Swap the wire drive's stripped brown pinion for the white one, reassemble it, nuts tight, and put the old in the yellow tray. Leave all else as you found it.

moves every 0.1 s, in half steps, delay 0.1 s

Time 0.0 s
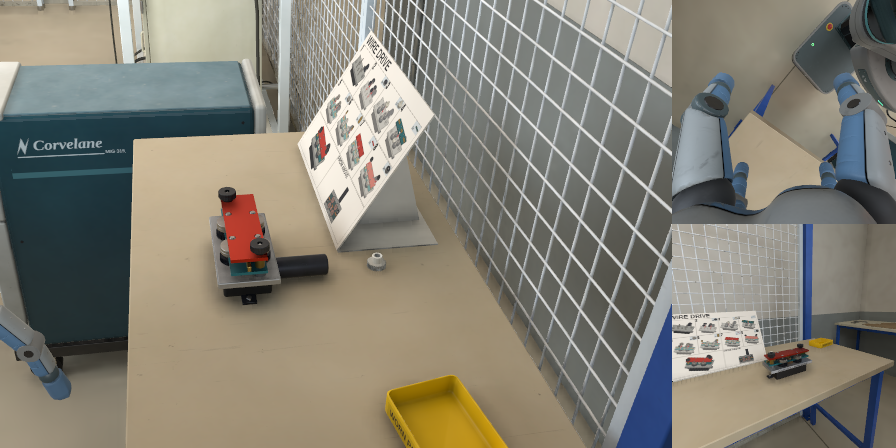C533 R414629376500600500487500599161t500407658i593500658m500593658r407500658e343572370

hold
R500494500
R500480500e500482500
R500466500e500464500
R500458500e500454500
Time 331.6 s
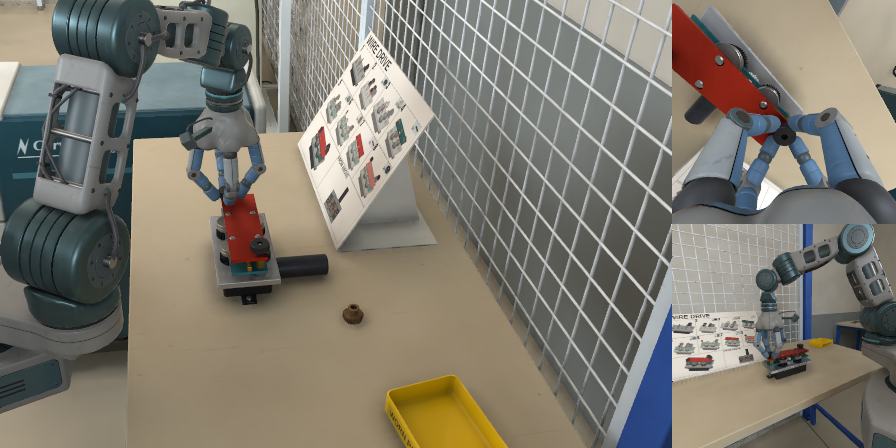C533 R458660527500600500481500598023t500480656i521500657m500522657r479500657e433571464

R501498502500610500500
R501498502502610499500
R503498501502612499500
R503498501500612500500
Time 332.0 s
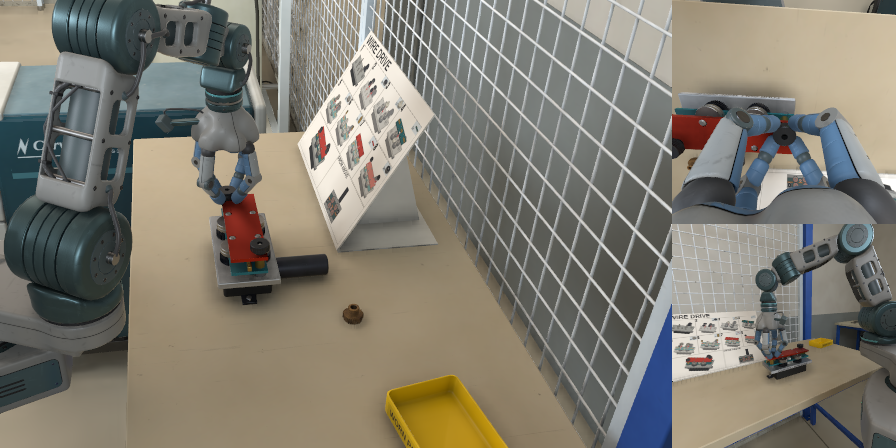C533 R458661527500600500558500582023t500480656i521500657m500522657r479500657e433570465

R503498501500610500500
R503498501500610500500e501504497
R503498501502610499500
R503498501502610499500
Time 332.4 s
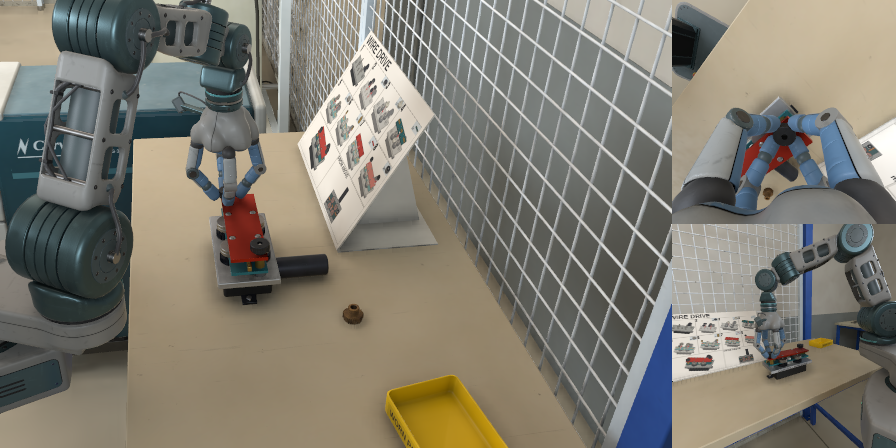C533 R457661528500600499599500515023t500480656i521500657m500522657r479500657e433570465

R503498501500610500500
R504498500500610500500
R503498498500612500500
R503498498502612499500
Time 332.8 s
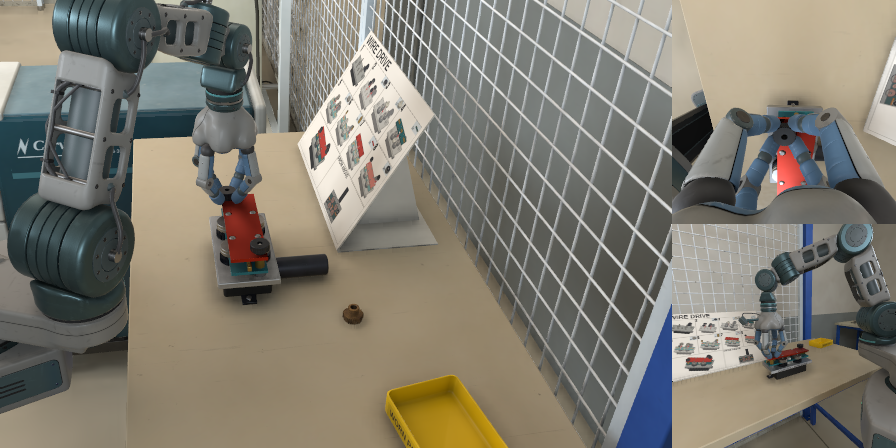C533 R457661528500600500580500440023t500480656i521500657m500522657r479500657e433570465

R503498498502610499500t500512494i480500490m500481490r520500489
R502496499500610500500t500504498i493500497m500493497r507500497
R502496499500604500500t500499500i501500500m500501500r499500500e502504499
R502498499500566500500t500497500i503500500m500503500r497500500
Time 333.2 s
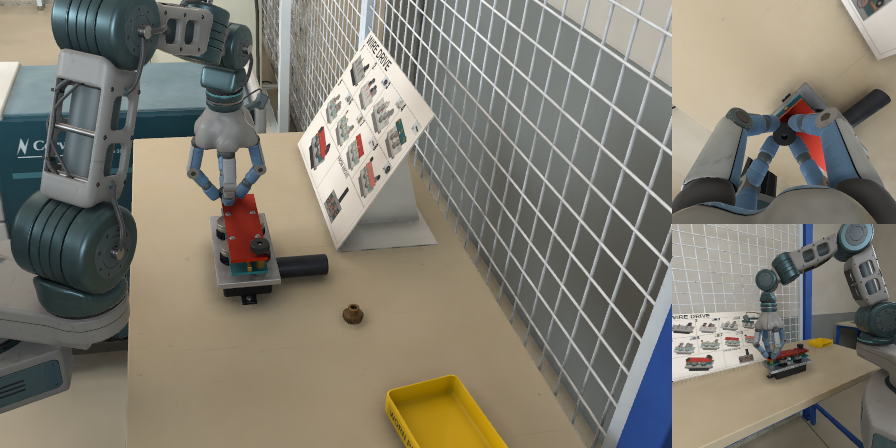C533 R458661528500600500512500401025t500479657i521500657m500523657r478500657e433569465

R501498497500518500500t500495500i505500500m500505500r495500500
R500500500500460500500t500491500i509500500m500509500r491500499
R500500500500414500500t500491500m500506500
R500500500500392500500t500495500i505500500r495500500
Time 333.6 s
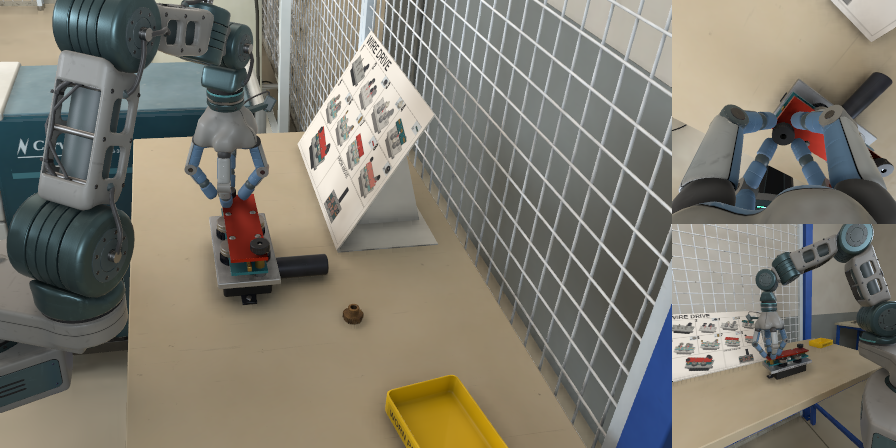C533 R458660528500600500513500401039t500472657i528500657m500529657r471500657e433569465

R500500500500390500500
R500500500500390500500
R500498500500390500500
R500500500500390500500t500500501
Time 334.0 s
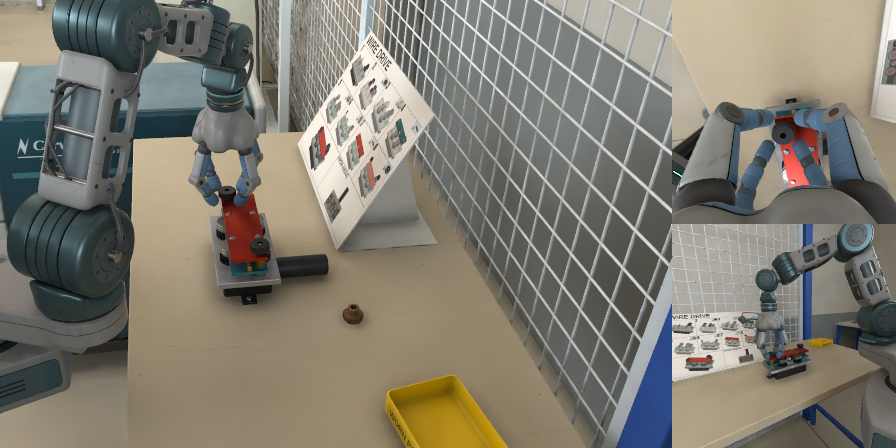C533 R458660527500600500581500441044t500468657i531500657m500531657r468500657e433569465

R500500500500390500500m500501501
R500500500500390500500
R500500500500390500500e501506497
R500500500500390500500
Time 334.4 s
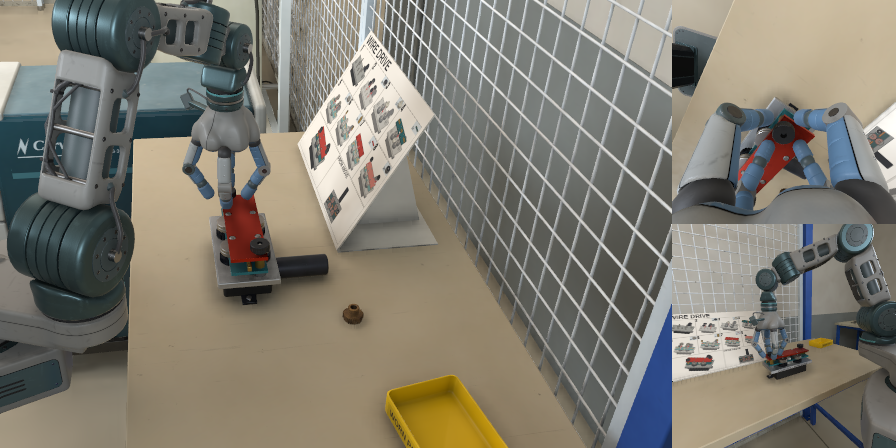C533 R458660528500600500599500517045t500468658i531500657m500532658r468500657e433569465

R500500500500390500500
R500500500500390500500
R500500500500390500500
R500500500500392500500
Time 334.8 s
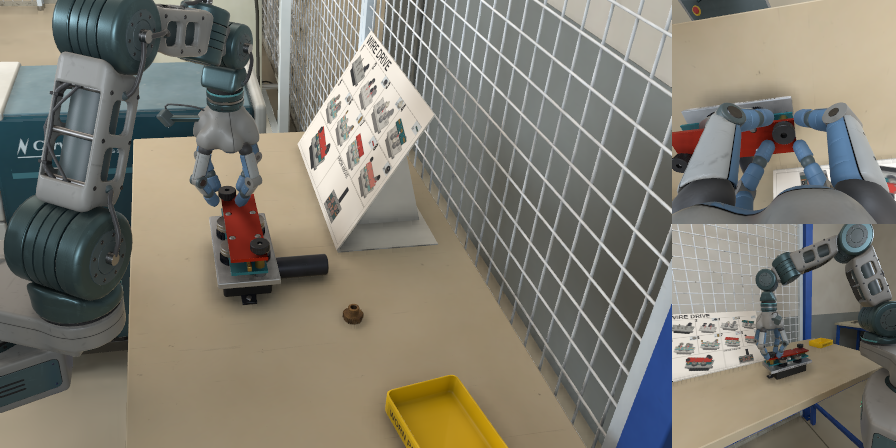C533 R458660528500600500556500583045t500468658i531500657m500532658r468500657e433570464

R500500500500392500500
R500500500499390498500
R499500498499390498500
R498500501500390500500e500508496
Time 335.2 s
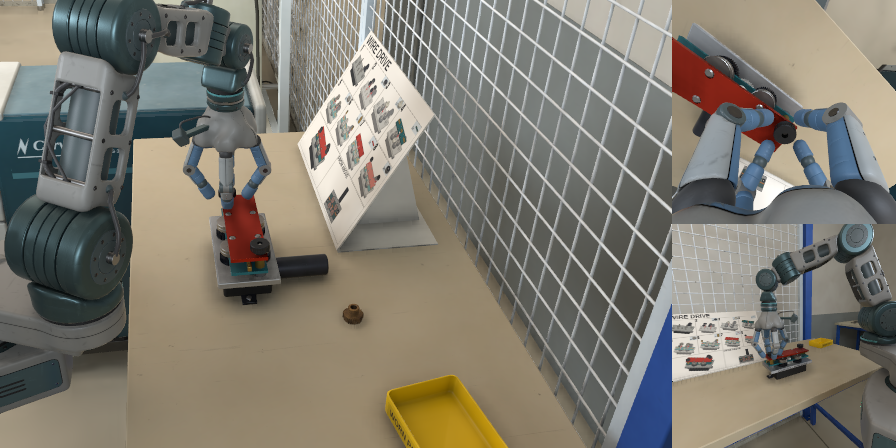C533 R458660527500600500480500598045t500468658i531500657m500532658r468500657e433570464

R500500500500390500500t500506500i495500500m500494500r505500500
R502500499500390500500
R500500500500390500500t500506500m500494500r505500500
R500500500500390500500t500506500i495500500m500494500r505500500
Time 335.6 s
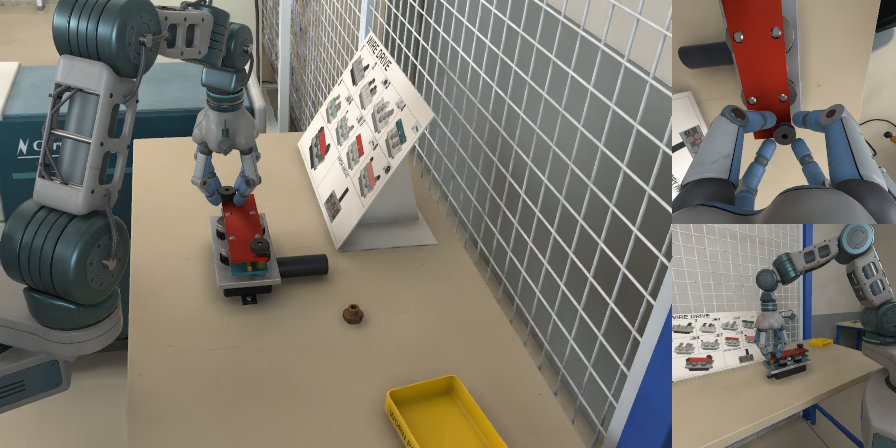C533 R458660528500600500416500554035t500473658i527500657m500527658r472500657e433571464

R500498500500398500500t500506500i495500500m500494500r505500500
R500500500500436500500t500506500m500494500r505500500
R500500500499476498500t500501499i495500500m500499499r505500500
Ri500500501r505500500
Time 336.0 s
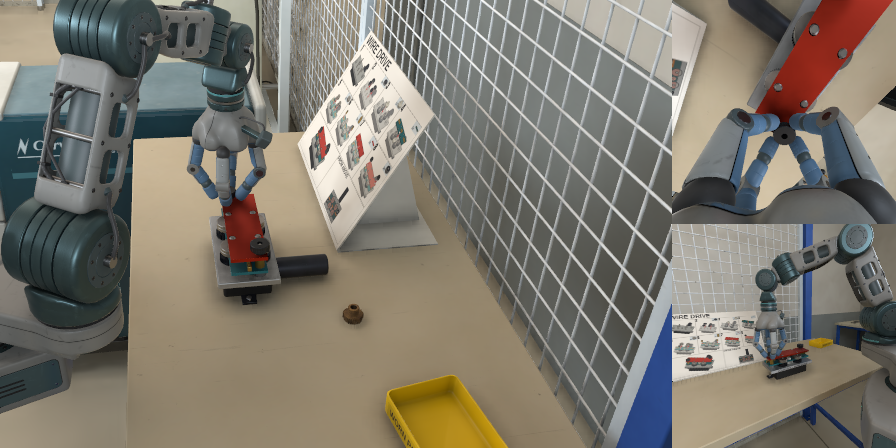C533 R458660528500600500400500498026t500479658i523500657m500523659r477500658e433571464

R500500500500500500500t500506497i494500497m500490496r506500497
Rt500513495i485500492m500480491r515500492
Rt500515494i481500490m500477490r519500490
R500500500500524500500
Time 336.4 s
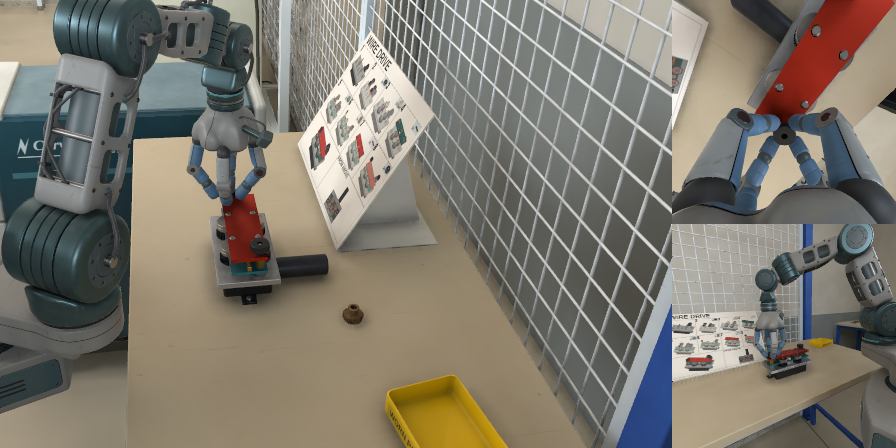C533 R458660528500600500400500497024t500480657i521500657m500522658r478500657e433571464

R500500500500566500500m500478489r519500490
R500500500500598500500t500515493i480500490m500476488r520500489
R500500500500610500500t500517492i478500488m500474486r523500488
R500500500500610500500t500518491i475500486m500471484r525500486
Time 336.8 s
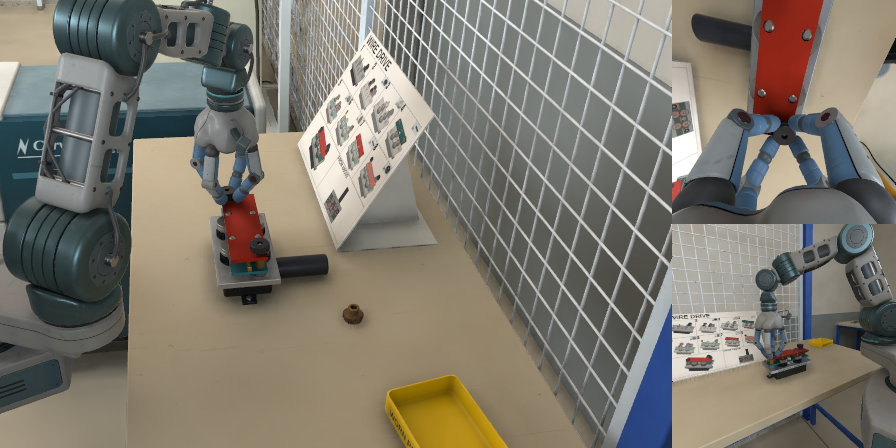C533 R458660527500600500411500546023t500480657i521500657m500522658r479500657e433570465

R500500500500610500500r525500485e501506497
R500500500500610500500m500471483
R501498502500610500500
R501498502500610500500
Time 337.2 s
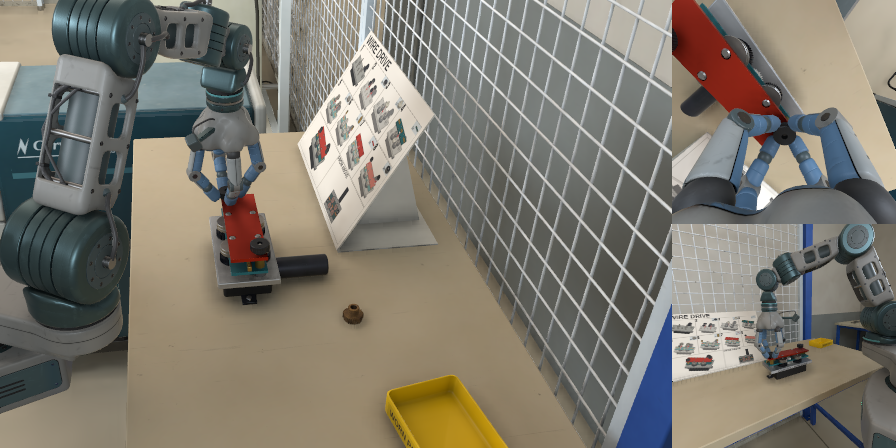C533 R458660527500600500472500596023t500480657i521500657m500522658r479500657e433571464

R501498502500610500500
R501498502500610500500
R501498502500610500500
R503498501500610500500
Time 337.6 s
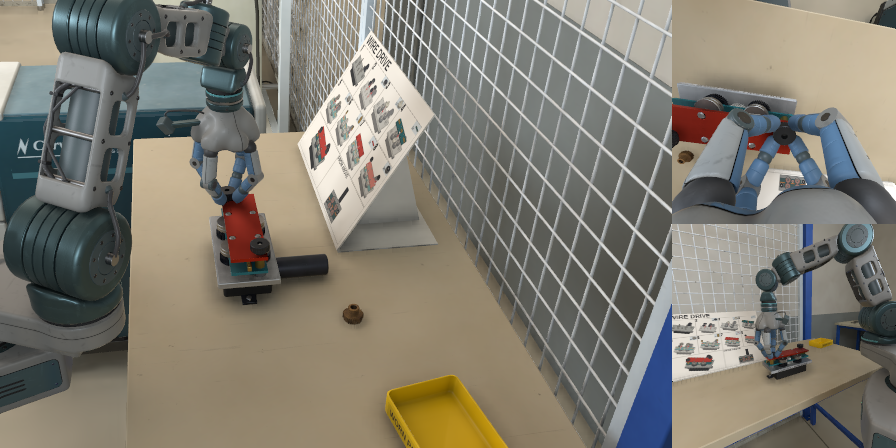C533 R458660527500600500540500592023t500480657i521500657m500522658r479500657e433570465

R503498501500610500500
R503498501500612500500
R503498501500612500500e502504499
R503498501500610500500
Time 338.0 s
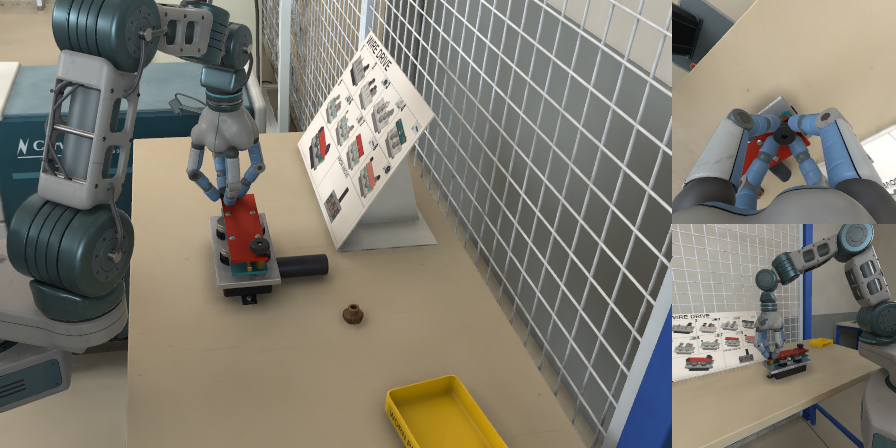C533 R457660528500600500597501525023t500480657i521500657m500522658r479500657e433569465

R503498501501610497500
R503498501499610498500
R503498498500610500500
R503498498502610499500
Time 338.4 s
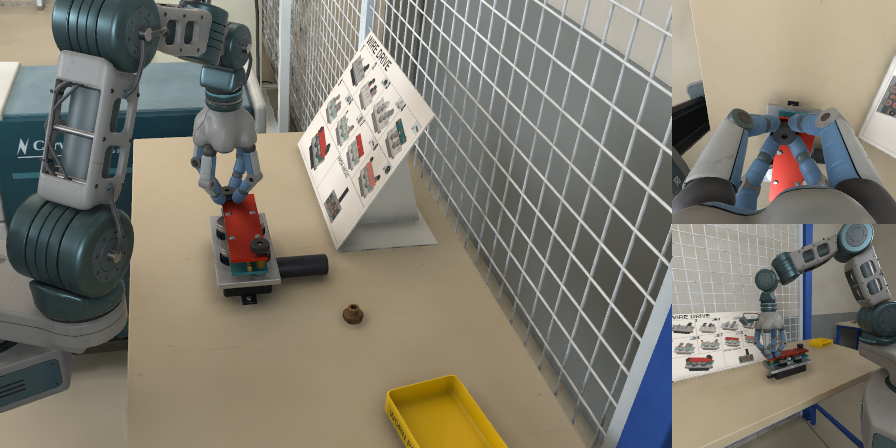C533 R457660528500600499585500448023t500480657i521500657m500522658r479500657e433570465

R502498499502612499500
R502498499500612500500t500509496i487500494m500485493r513500494e501504497
R502498499500610500500t500499500i499500500m500499500r499500500
R502498499500586500500t500498500i502500500m500502500r498500500
